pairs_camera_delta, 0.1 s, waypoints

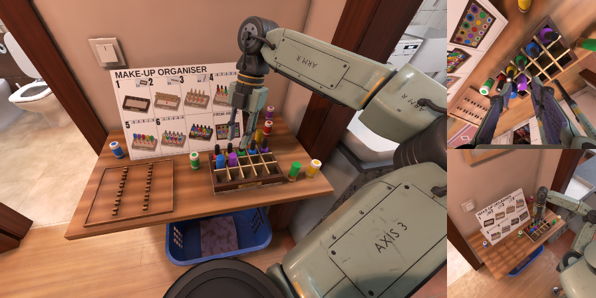R 44 -34 512, -13 82 55, 82 40 -41, 37. Base. Camera 476, 0 -72 -70

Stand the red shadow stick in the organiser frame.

position x=+30 y=-31 z=+33 rotation rx=+2.8 ry=+3.4 rz=-0.3 | base forward=+0 left=+0 turn_left=+0.0
